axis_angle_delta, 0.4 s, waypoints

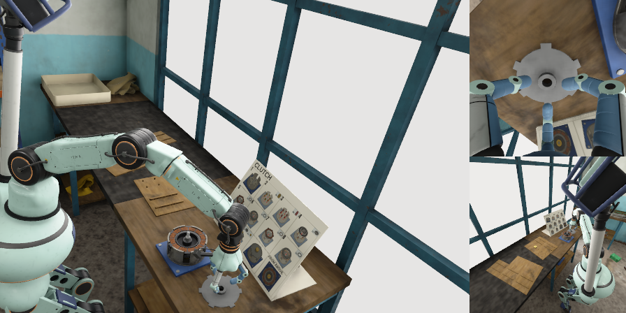R 373 -529 39, -1 1 -100, 87 50 0, 51, tips 0 -37 139, 28 16 134, -28 16 134. Base. Camera -154 -1129 922, 56 68 -48, 81 -56 15

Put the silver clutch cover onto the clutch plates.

position: 0.0 0.0 0.0; rotation: -0.37 -0.31 -0.88 0.1; gripper: 4.6; thumb: 0.0 0.4 -0.4; index: -0.1 -0.1 -0.1; middle: 0.1 0.0 -0.1
base: 0.0 0.0 0.0
